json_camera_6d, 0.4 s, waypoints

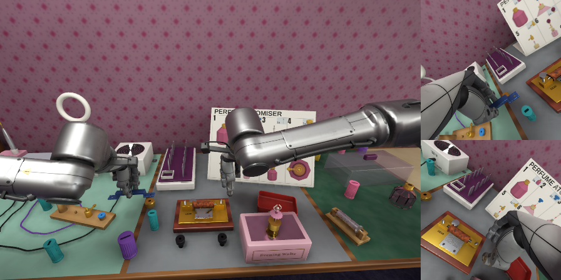R 54 142 573, 1 96 28, -5 -28 96, 31, tips 15 27 134, 25 74 136, 7 74 135, -11 43 71. L -229 144 546, 0 89 45, 4 45 -89, 8, tips 16 -37 134, 26 -61 135, 7 -61 136, -11 -46 60. Base. Camera 1300, 0 -90 -44
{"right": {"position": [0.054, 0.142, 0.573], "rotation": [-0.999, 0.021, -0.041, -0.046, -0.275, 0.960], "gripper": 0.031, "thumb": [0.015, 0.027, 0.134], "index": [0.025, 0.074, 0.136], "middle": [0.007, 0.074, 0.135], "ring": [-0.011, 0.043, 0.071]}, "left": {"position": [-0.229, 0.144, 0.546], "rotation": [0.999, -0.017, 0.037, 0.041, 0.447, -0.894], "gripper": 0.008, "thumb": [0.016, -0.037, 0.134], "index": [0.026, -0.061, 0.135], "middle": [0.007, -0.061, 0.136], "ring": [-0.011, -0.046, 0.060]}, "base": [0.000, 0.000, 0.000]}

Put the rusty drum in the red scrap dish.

{"right": {"position": [-0.020, 0.161, 0.586], "rotation": [-0.999, 0.022, -0.041, -0.044, -0.206, 0.978], "gripper": 0.031, "thumb": [0.015, 0.027, 0.134], "index": [0.025, 0.074, 0.136], "middle": [0.007, 0.074, 0.135], "ring": [-0.011, 0.044, 0.071]}, "left": {"position": [-0.238, 0.144, 0.544], "rotation": [0.999, -0.020, 0.047, 0.051, 0.447, -0.893], "gripper": 0.000, "thumb": [0.018, -0.059, 0.126], "index": [0.024, -0.051, 0.131], "middle": [0.006, -0.050, 0.130], "ring": [-0.011, -0.045, 0.061]}, "base": [0.000, 0.000, 0.000]}
